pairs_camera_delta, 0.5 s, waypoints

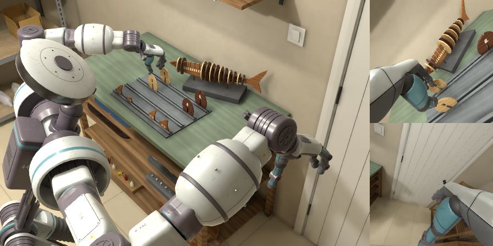R 293 134 1123, 3 76 65, 91 -29 29, 119, tips 21 -14 152, 30 130 154, 6 130 155. L -152 -285 2182, -3 62 78, -79 46 -40, 32, tips 21 -32 153, 30 -84 154, 5 -84 155. Base. Camera 1360, -3 -76 -65

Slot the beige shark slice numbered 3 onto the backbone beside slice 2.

R: position x=+0 y=+0 z=+0 | L: position x=-12 y=+20 z=+5 rotation rx=+0.0 ry=-2.7 rz=-1.7 grip=+1 thumb thumb_x=+0 thumb_y=+0 thumb_z=+0 index index_x=+0 index_y=+0 index_z=+0 middle middle_x=+0 middle_y=+1 middle_z=+0 | base forward=+0 left=+0 turn_left=+0.0
